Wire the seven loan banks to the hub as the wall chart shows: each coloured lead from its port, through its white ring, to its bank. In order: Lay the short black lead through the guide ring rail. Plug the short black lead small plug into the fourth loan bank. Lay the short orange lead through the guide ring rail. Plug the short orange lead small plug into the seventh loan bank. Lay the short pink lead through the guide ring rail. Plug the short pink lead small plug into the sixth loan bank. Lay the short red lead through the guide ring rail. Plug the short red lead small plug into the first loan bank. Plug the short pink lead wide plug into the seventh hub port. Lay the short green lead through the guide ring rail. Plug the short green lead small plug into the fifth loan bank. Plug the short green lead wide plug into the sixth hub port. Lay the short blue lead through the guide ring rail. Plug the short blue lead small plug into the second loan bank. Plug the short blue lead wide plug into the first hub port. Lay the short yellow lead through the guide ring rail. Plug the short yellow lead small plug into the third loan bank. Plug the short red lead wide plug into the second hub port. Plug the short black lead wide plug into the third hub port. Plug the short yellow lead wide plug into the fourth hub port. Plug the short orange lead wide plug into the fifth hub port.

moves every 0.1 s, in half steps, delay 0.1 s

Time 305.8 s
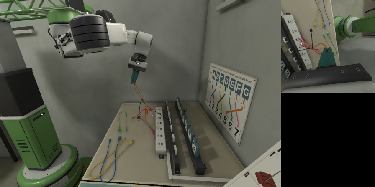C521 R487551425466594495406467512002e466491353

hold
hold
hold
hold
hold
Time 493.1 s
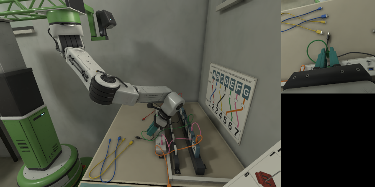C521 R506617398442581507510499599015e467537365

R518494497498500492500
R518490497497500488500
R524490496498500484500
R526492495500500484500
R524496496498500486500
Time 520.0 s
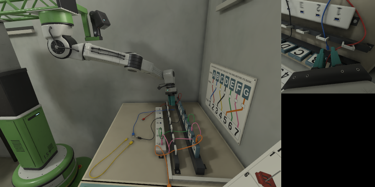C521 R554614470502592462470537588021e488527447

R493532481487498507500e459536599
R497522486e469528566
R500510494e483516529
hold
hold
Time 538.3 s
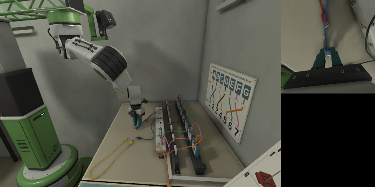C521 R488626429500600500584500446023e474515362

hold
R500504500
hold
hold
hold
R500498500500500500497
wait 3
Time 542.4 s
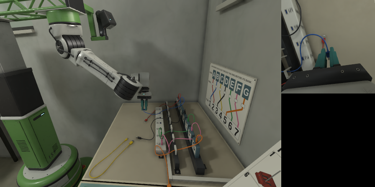C521 R501612459489594469405500532015e485544396

R511498534489572505500e547446548
R512498532490574509500e534462543
R512500532490574511500e515490535
R511500534492574510500e503512526
R508500533493572512500e495520520
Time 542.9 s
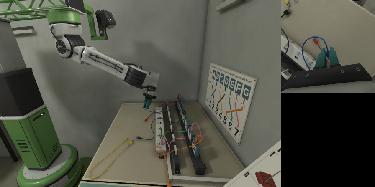C521 R504612468463590476446500584015e492537407

R512500532495572512500e493520514
R520506530497572513500e492520510
R527514526498568515500
R537524515500554515500
R544530503501536512500
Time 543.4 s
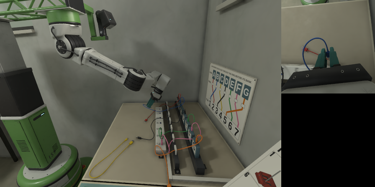C521 R511615475444583502503500600015e490542411

R538520496501518506500
R526504497500506498500
R518494499500500492500
R520490499499500488500
R526488497498500486500
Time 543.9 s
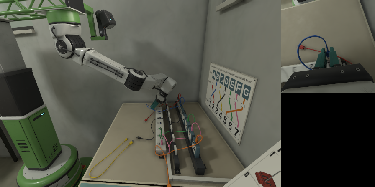C521 R517617475444583506511500599015e491542414

R526490495498500484500
R522496496498500486500
R520498497499498488500
R512498499500498492500
R506500499
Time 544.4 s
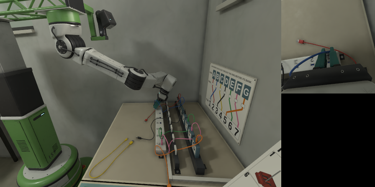C521 R522616474452588505511500599015e491541412

hold
hold
hold
R498484499499500496492e502490485
R498470499502500493492e501486471
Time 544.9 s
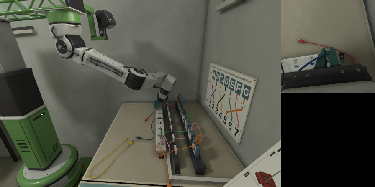C521 R522615474453588505511500599015e491540411

R509470496507500486493
R527484493513500480500
R537496491514500476500
R539502490514500476500
R524512496510500483500
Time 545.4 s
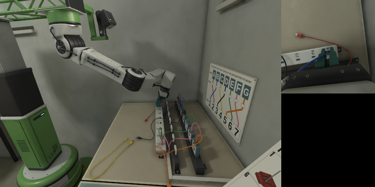C521 R528611472470594514510488599014e489540401

R510520499
R500516500
hold
hold
R498504499
R496504499
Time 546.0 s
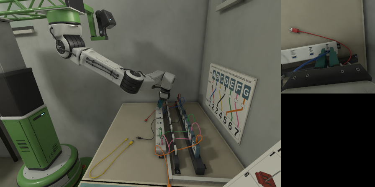C521 R529613472472595516510486599014e488541401

R491504498
R491504496
R492504494
R494502493
hold
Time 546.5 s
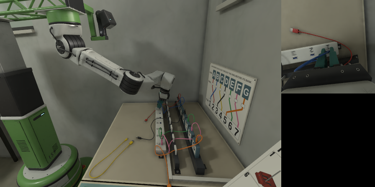C521 R529613472473595517510485598014e487542399

hold
R497502497496496501500
R500504498496494501500
R500506500497502503500
R500504500496510507500e507494511
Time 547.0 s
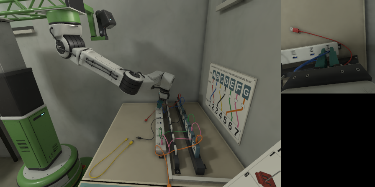C521 R529614472473595516507486599014e487542400

R502504500491506513500
R502506500489496519500
R504506499487498522500
R504506501489506521500
R504506501490504517500
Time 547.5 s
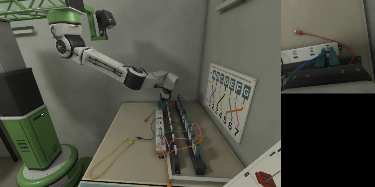C521 R529614472461591511511493599014e491539409

R504506499491500513500
R502504500494498508500
hold
hold
hold
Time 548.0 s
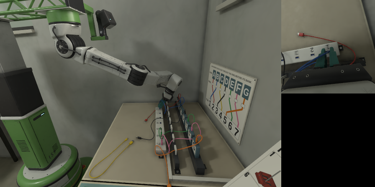C521 R530614472451587507513500599014e494538418

R500506498
R500510498
R500512500
R500514500
R500516500
R500520498
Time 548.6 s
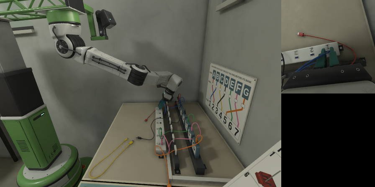C521 R530615472451587506513500599014e494538419

R500520498
R500518498
hold
hold
R500510500
R500504500
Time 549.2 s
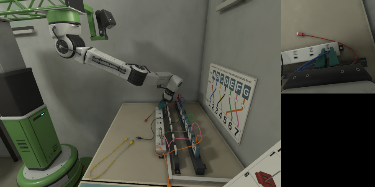C521 R530616472450587507513500599014e494538420

hold
hold
R500500500500500500500
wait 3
R500500500500500500510
R500500500500500500509
hold
hold
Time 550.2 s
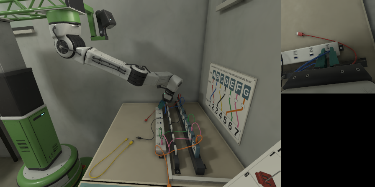C521 R530616472451587506513500599014e494538419

hold
hold
hold
hold
R514474498500500498497
R530444494499502496500
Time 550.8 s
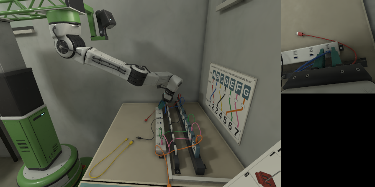C521 R531615472451587506513500599020e494538419

R538418494498512484500
R531410492495522472500e505462424
R509420477492532467500
R484440461489538466500
R458462443488542468500
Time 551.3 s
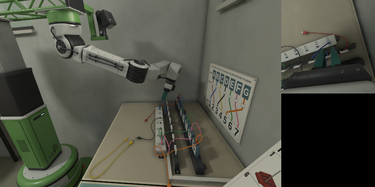C521 R536595467475596508534501594020e493531399

R436480428489546472500
R420498415488550476500e425524385
R417504412487552481500
R417506412488556487500
R417510412490560492500
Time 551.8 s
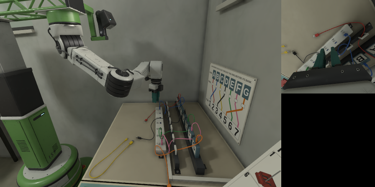C521 R516593446498600503572499570020e473537371

R417514410493566498500e400534431
R417516412496568501500e391532437
R417518410499570502500e380532444
R417518412499572502500e370532453
R419518411499572502500e364528461
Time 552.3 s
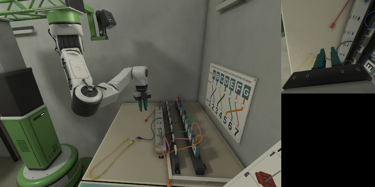C521 R495597423500600501599499515020e442546356

R419518411498572500500e358522470
R419520411498570500500e354514480
R422520415500566502500e357506489
R428524420500556502500
R433530426499546502500
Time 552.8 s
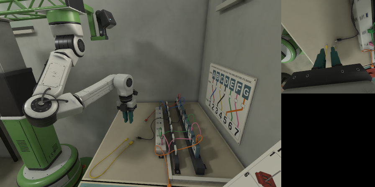C521 R474602401501600501590500456020e404549351

R439534433498538500500e382518532
R443538438500532500500e384536557
R455530454500524500500e414536557
R478516477e461520533
hold
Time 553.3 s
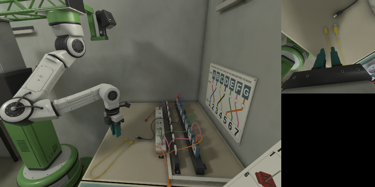C521 R462610388501600501576500435020e380555362

hold
hold
R500538492500492500493
R500570485500484500500e492520525
R499556490499486502500e491526529
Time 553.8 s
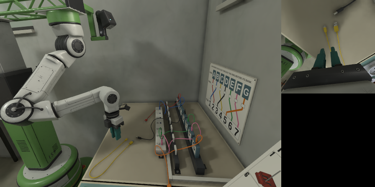C521 R462617387500600500580500440020e380556364

R500522498
R499520496500496500500
R499536496500496500500
R500538498500496500500
R500528500
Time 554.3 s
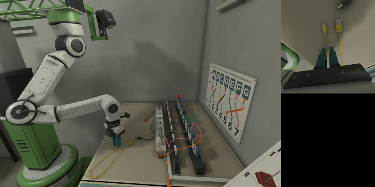C521 R462625386499600500583501444013e380559366

R500514500
R500504500
hold
hold
R500500500500500500487
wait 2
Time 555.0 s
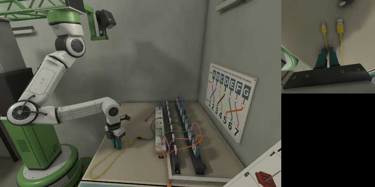C521 R462627386500600500583500444013e380559367

hold
hold
hold
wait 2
R501470510500488500500
R503444526500478500500
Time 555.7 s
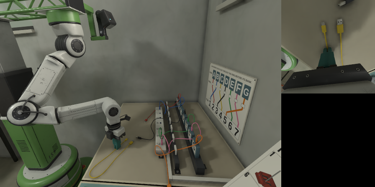C521 R462627386499600500583500444003e380558366

R506444563500478500500
R511462598500484500500
R514472620500488500500
R515474622502486500500e572546523
R516476611502468500500
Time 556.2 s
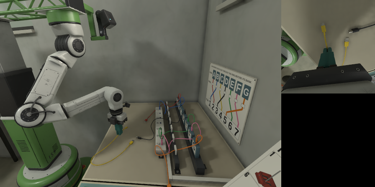C521 R465615408500600500591500459003e392565368

R520480594502448500500
R522486562502434500500
R523492533504428501500
R521496517504424501500
R522496515502424501500
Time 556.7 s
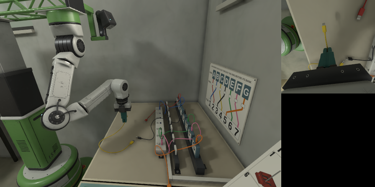C521 R470612425500600501600500503003e408566366

R522494515502424500500
R522494515502424501500
R520494515502424501500
R520494515502424501500
R520494515502424501500e570456482
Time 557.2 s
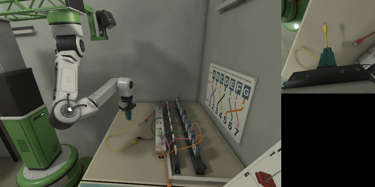C521 R476610429497600502570501572003e429556359

R522496513502424501500e571454488
R522496515500424502500e571456494
R520494515500426502500e568458499
R520494515500426502500e569456503
R522494515500424502500
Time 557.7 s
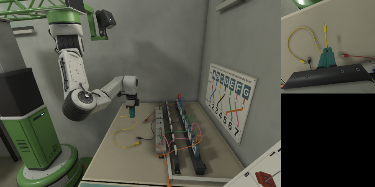C521 R481609433494600500509501600003e447545357

R522494515500424502500
R520496515500424502500
R520496515500424502500
R520494515499424502500
R522494515499424502500
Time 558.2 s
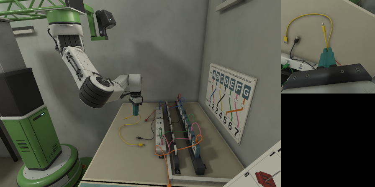C521 R487608437493600495443500582002e464534361

R520494515499424502500
R520494515498424500500e552454526
R520496515498424500500e550452526
R522496515498424500500
R522494515498424500500
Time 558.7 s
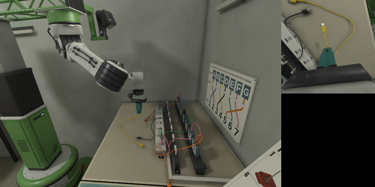C521 R493607441497599490404500527002e477522368

R520494515498424500500
R520494515498424499500
R520494515498424499500
R522494513498424499500
R522496513500424498500e525456525
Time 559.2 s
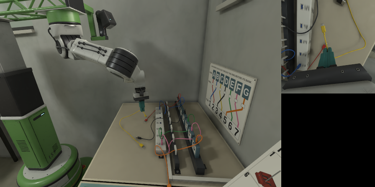C521 R499606445505599488409500459002e485513374

R522498515500424498500e522458523
R526504514500424498500
R532512510498426499500
R541524506500432498500e510490514
R546534501500440498500e498518500
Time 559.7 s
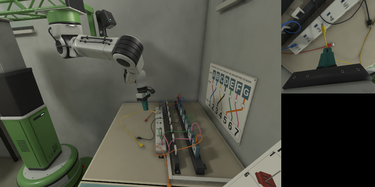C521 R506607448513599493455500411002e490505380

R547540496500448498500e493534496
R540540496500458498500e487544491
R524526498502476500500e489530490
R508508498502492500500e495512495
Re498504499
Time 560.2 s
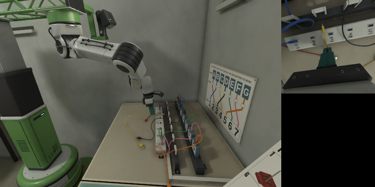C521 R515616447515599498489500401002e488512378

R500498500
hold
hold
hold
hold
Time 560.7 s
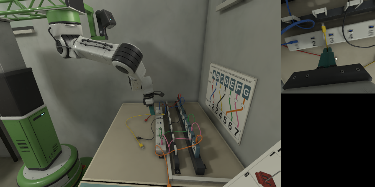C521 R515616447515599498489500401002e488512378

R502498500
R516496500
R532494498
R543496497
R544498495
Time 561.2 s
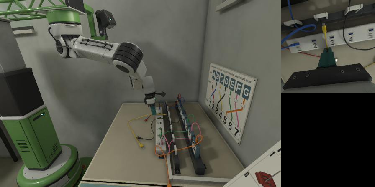C521 R520615447515599499489500401002e489511380

R544500495500500498500
R544502495499500496500
R542504495498498492500
R542506495499498488500
R542508495498500484500
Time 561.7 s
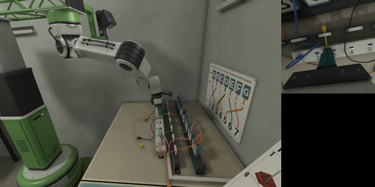C521 R531616446519598498490500401002e490511382

R538510496498500484500
R524506498499500490500
hold
hold
hold
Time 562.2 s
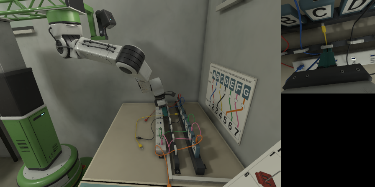C521 R538617445527596497489500401002e490514383

hold
hold
hold
R500500500500500500519
hold
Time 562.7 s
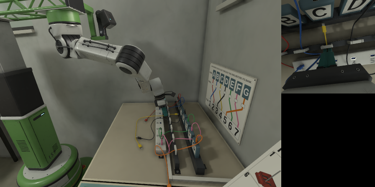C521 R538617445527596497489500401002e490514383

hold
hold
hold
hold
hold
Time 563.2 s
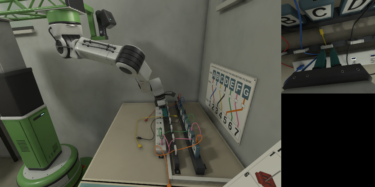C521 R538617445527596497489500401021e490514383

hold
hold
hold
hold
R496462501500506502500
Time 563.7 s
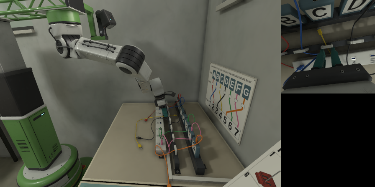C521 R538617445527596497489500401021e490514383

R494432500501514504500
R506440499503534512500
R522474496505554519500e517484525
R532492498508566523500e519502534
R532496498510568522500e514514529
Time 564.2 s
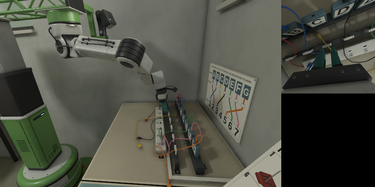C521 R540607445516598493461500408021e493508385

R532498498514568521500e507522521
R532500498515564517500e503522514
R520500497509540510500
R508498498503516503500
hold
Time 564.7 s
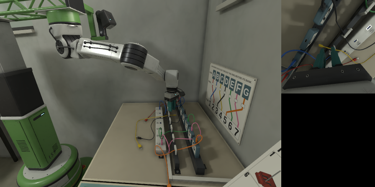C521 R547607444500600499422499437021e493512388

hold
hold
R500500502502526500518
R503498503502556500500
R505498505501568498500e498506499
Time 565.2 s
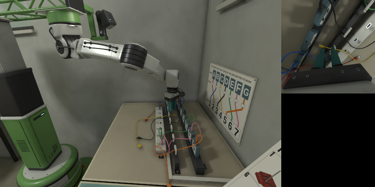C521 R547607444500600500415500448021e493513387

R506498507501570498500
R504498507500570498500
R503500505500570498500
R505498505499568496500e501510506
R505498505501570496500
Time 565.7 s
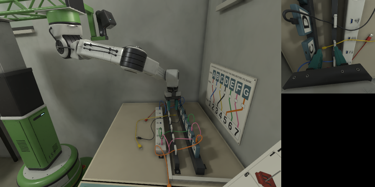C521 R549607446502600500400502509039e493516388

R504498507500570498500e502506508
R504500507500570498500e502510510
R506500507499568496500e502508510
R506502507499570496500
R506504509497570497500
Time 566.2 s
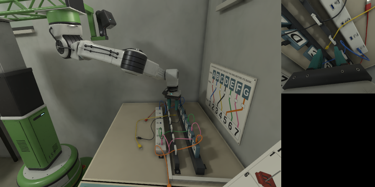C521 R550607447505600497425505565039e493518390

R507506511495570497500
R509506510495568495500e506514525
R509508510495564495500e507512527
R506504507497542497500
hold
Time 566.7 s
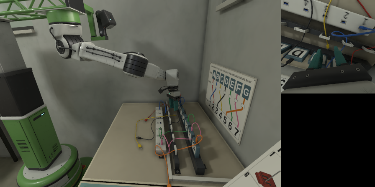C521 R552609450504599490475510596039e494522396

hold
hold
R498500500500500500482
hold
hold
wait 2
